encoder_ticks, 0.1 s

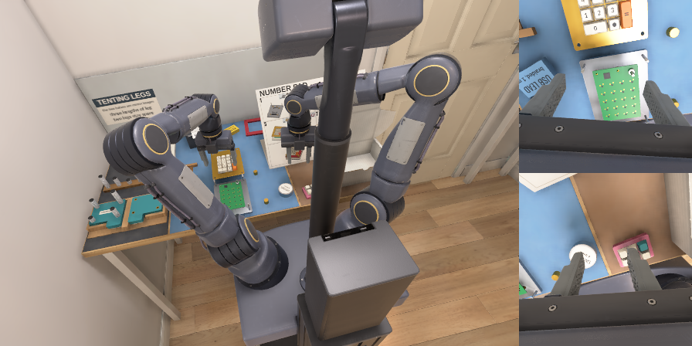R joints -26 12 15 113 -19 70 66, 313 -58 973, 0 0 -100, -27 -96 0, 50. L joints 5 8 20 107 -23 72 7, 385 203 972, 0 0 -100, -28 -96 0, 92. Torso joints 429. Base. Camera -316 152 1590, 70 -8 -71, -21 -97 -10
1750,2181,2222,3333,1832,2849,2796,50,2105,2143,2277,3264,1781,2868,2131,92,429,0,0,2048

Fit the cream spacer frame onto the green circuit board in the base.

1748,2176,2223,3339,1829,2848,2800,50,2104,2139,2279,3267,1781,2868,2133,92,429,7,8,2032
